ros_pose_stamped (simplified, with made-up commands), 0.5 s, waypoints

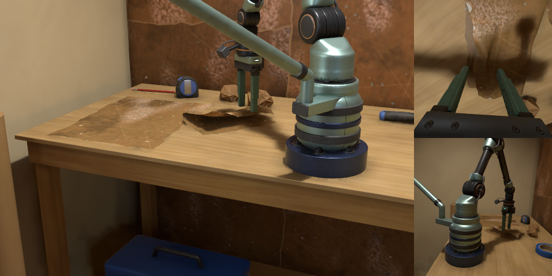R 330 -72 872, -1 0 -100, 98 -21 -1, 54. Camera -701 888 1259, 74 -59 -32, -62 -78 -1
pose: {position: {x: 0.3303, y: -0.0717, z: 0.8723}, orientation: {x: -0.777, y: -0.629, z: 0.003, w: 0.004}}
gripper: {position: 0.0545}

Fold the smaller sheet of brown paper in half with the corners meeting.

pose: {position: {x: 0.3197, y: -0.0793, z: 0.8657}, orientation: {x: -0.830, y: -0.558, z: 0.003, w: 0.004}}
gripper: {position: 0.0515}
